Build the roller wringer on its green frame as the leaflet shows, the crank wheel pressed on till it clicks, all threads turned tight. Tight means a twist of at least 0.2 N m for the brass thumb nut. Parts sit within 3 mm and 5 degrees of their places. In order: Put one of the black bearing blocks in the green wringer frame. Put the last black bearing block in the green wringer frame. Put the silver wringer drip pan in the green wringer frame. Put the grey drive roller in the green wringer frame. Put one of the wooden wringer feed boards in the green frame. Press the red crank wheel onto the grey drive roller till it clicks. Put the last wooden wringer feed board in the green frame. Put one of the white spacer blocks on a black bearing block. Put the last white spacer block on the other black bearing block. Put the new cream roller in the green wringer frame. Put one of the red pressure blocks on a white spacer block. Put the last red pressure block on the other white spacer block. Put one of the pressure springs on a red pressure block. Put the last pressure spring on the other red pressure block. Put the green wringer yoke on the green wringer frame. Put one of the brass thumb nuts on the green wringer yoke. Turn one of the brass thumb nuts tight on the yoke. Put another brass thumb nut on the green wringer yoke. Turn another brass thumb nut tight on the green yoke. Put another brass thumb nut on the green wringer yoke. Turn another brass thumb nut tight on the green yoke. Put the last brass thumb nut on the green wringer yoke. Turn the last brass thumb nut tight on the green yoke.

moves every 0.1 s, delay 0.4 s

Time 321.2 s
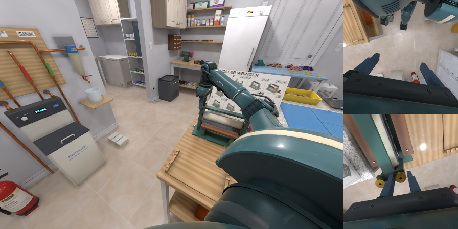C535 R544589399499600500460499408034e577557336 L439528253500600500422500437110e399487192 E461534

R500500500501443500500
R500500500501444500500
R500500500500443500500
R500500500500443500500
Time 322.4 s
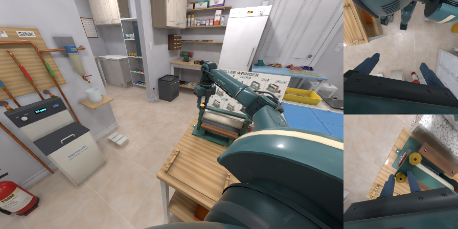C535 R544589399499600500588501548034e579554335 L439528253500600500422500437110e399487192 E461534

R500500500500443500500
R500500500500444500500
R500500500500443500500
R500500500500443500500
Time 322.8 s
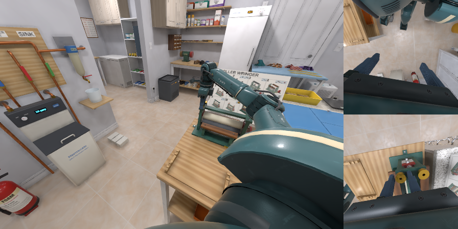C535 R544589399499600499523501597034e579553335 L439528253500600500422500437110e399487192 E461534

R500500500500443500500
R500500500500443500500
R500500500500444500500
R500500500500443500500
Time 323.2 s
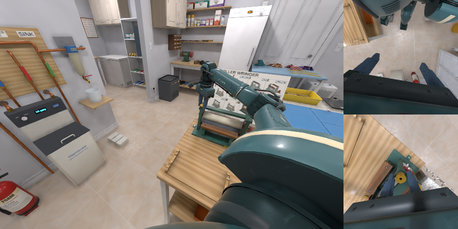C535 R544589399500600499444500583034e579552335 L439528253500600500422500437110e399487192 E461534

R500500500500444500500
R500500500500461500500
R500499500500484500500
R500499500500497500500
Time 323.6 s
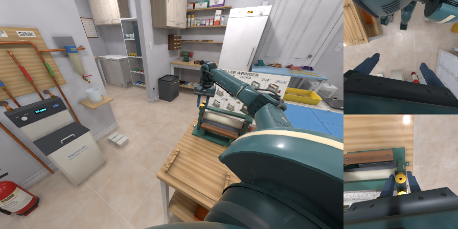C535 R544589399499600500401499516034e580552335 L439528253500600500422500437110e399487192 E461534

R500500500
R500500500500500500487
hold
R500500500
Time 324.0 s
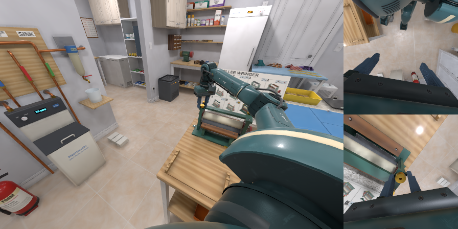C535 R544589399499600500404499471034e580551335 L439528253500600500422500437110e399487192 E461534

hold
R500500500500502500500
R500500500500519500492
R500500500500541500500
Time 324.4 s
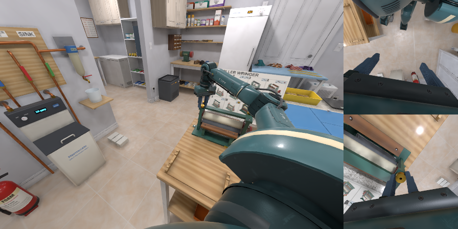C535 R544589399499600500404499471026e580551335 L439528253500600500422500437110e399487192 E461534

R500500500500553500500
R500500500500556500500
R500500500500556500500
R500500500500557500500
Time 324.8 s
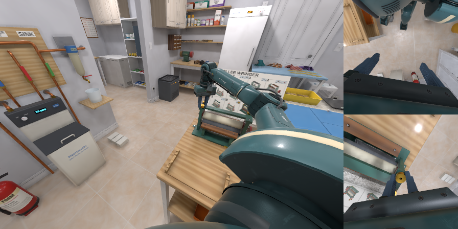C535 R544589399499600500400499499025e580551335 L439528253500600500422500437110e399487192 E461534

R500500500500557500500
R499500500500557500500
R499500500500556501500
R499500500500557501500
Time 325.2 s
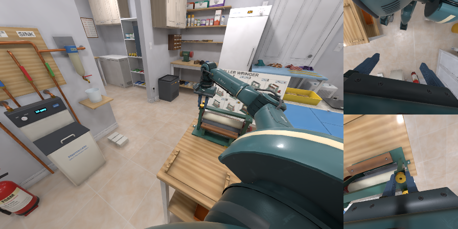C535 R544589399499600500431500572025e579552335 L439528253500600500422500437110e399487192 E461534

R500500500500557500500
R500500500500557500500
R500500500500556500500
R500500500500556500500
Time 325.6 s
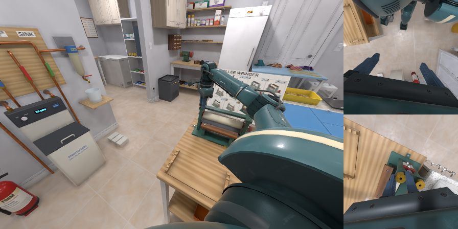C535 R544589399499600500507500600025e579553335 L439528253500600500422500437110e399487192 E461534

R500500500500557500500
R500500500500557501500
R500500500500557501500
R500500500500556500500
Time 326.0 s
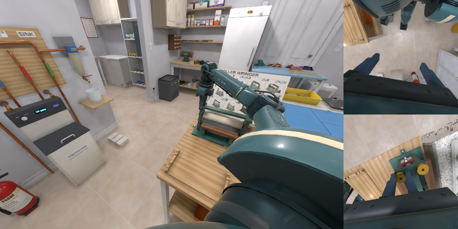C535 R544589399499600500578501562025e579554335 L439528253500600500422500437110e399487192 E461534

R500500500499557500500
R500500500499557500500
R500500500500557500500
R500500500500556500500
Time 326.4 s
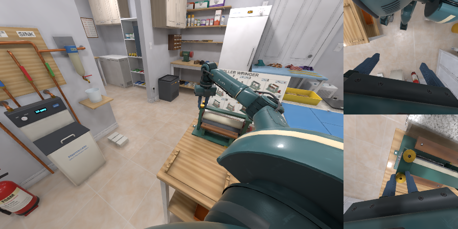C535 R544589399499600500599501484025e579554335 L439528253500600500422500437110e399487192 E461534

R500500500500556500500
R500500500500557500500
R500500500500557500500
R500500500500557500500
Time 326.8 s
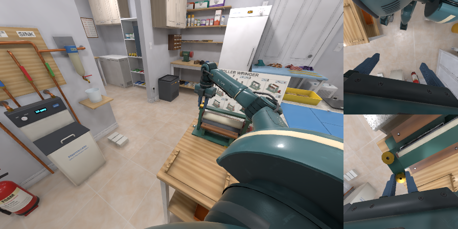C535 R544589399499600500556500417025e578555335 L439528253500600500422500437110e399487192 E461534

R500500500500557500500
R500500500500555500500e496506501
R500500500500538500500
R500500500500516500500
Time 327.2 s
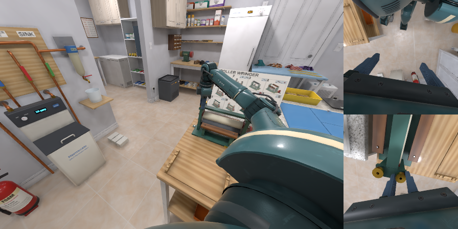C535 R544589399499600500476500403025e578557335 L439528253500600500422500437110e399487192 E461534

hold
hold
R500500500500500500510
R500500500500500500508
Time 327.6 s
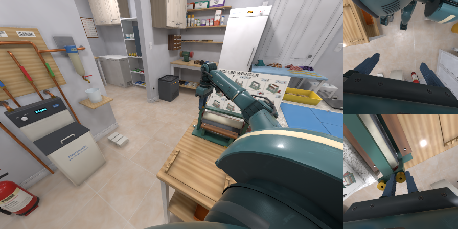C535 R544589399499600500429499430025e577558335 L439528253500600500422500437110e399487192 E461534

hold
hold
R500500500500499500500
R500500500500481500500
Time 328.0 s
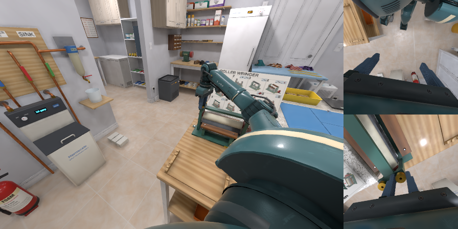C535 R544589399499600500429499430034e577558336 L439528253500600500422500437110e399487192 E461534

R500500500500459500500
R500500500500447500500
R500500500500444500500
R500500500500443500500
R500500500500444500500
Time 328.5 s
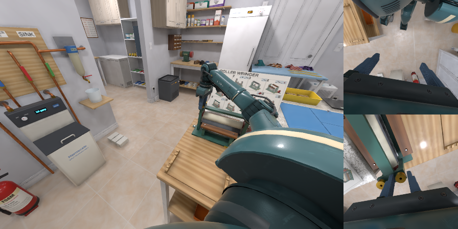C535 R544589399499600500452499412033e577558335 L439528253500600500422500437110e399487192 E461534

R500500500500444500500
R500500500500443500500
R500500500500443500500
R500500500500443500500
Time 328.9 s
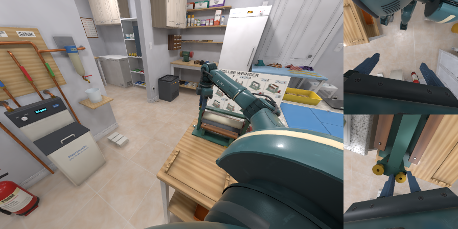C535 R544589399499600500530500405033e578556335 L439528253500600500422500437110e399487192 E461534

R500500501501444500500
R500500501501443501500
R500500500500443500500
R500500500500443500500
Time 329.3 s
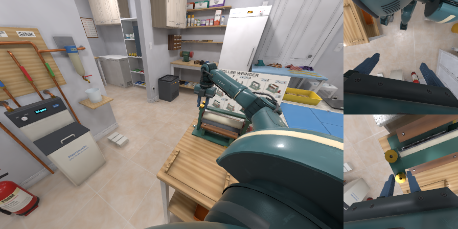C535 R544589399499600499591500458033e578555335 L439528253500600500422500437110e399487192 E461534

R500500500500443500500
R500499500500444500500
R500500500500444500500
R500500500500443500500
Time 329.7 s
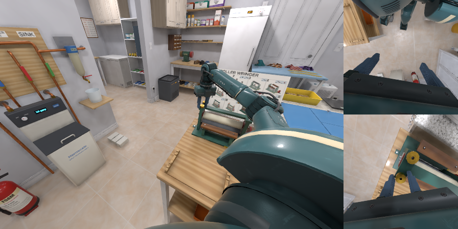C535 R544589399499600500592501539033e579554335 L439528253500600500422500437110e399487192 E461534

R500500500500443500500
R500500500500444500500
R500500500500443500500
R500500500500443500500
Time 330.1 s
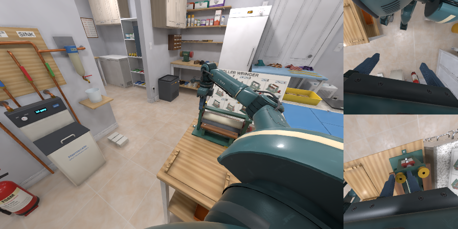C535 R544589399499600499534501594033e579553335 L439528253500600500422500437110e399487192 E461534

R500500500500443500500
R500500500500443500500
R500500500500443500500
R500500500500443500500
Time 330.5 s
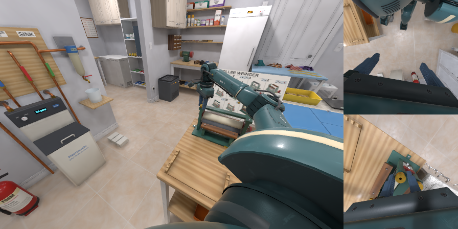C535 R544589399499600499454500589033e579553335 L439528253500600500422500437110e399487192 E461534

R500500500500444500500
R500500500500445500500
R500500500500461500500
hold
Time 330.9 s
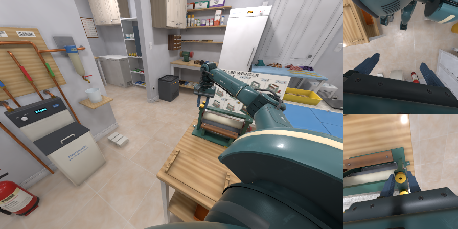C535 R544589399500600499403500525033e579552335 L439528253500600500422500437110e399487192 E461534

R500500500500497500500
hold
hold
R500500500500501500487
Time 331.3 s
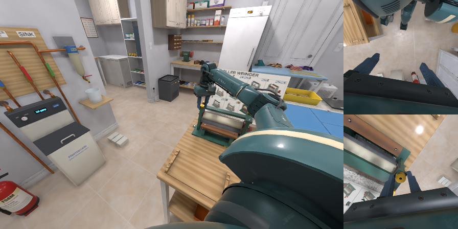C535 R544589399499600500404499471033e579552335 L439528253500600500422500437110e399487192 E461534

hold
R500500500500500500500
hold
R500500500500501500500
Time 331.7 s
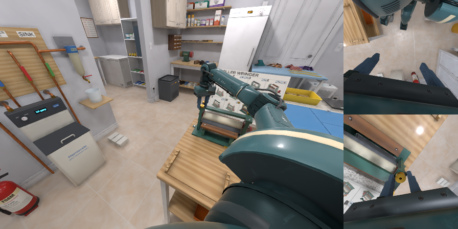C535 R544589399499600500404499471032e579552335 L439528253500600500422500437110e399487192 E461534

R500500500500518500493
R500500500500541500504
R500500500500553500500
R500500500500556500500
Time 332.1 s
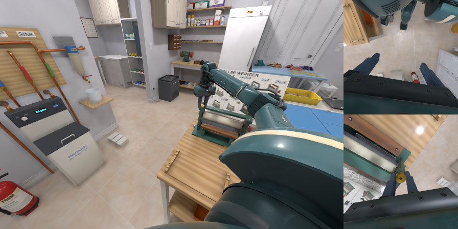C535 R544589399499600500404499472025e579552335 L439528253500600500422500437110e399487192 E461534

R499500500500557500500
R499500500500556500500
R499500500500556500500
R499500500500557500500
